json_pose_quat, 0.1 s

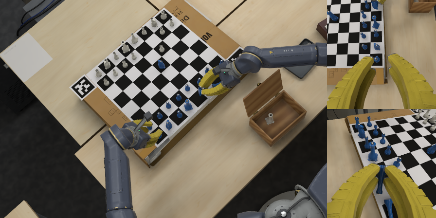R 660 105 899, 25 78 -57, 95 -31 0, 9. L 590 373 1010, 14 -54 -83, -97 -24 0, 28. Camera -48 486 2653, 38 -11 -92, -54 -83 -13
{"right": {"position": [0.660, 0.105, 0.899], "rotation": [0.272, -0.717, -0.522, -0.373], "gripper": 0.009}, "left": {"position": [0.590, 0.373, 1.010], "rotation": [0.180, 0.752, -0.590, 0.232], "gripper": 0.028}}

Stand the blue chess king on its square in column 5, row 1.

{"right": {"position": [0.660, 0.106, 0.899], "rotation": [0.254, -0.708, -0.539, -0.378], "gripper": 0.006}, "left": {"gripper": 0.027}}
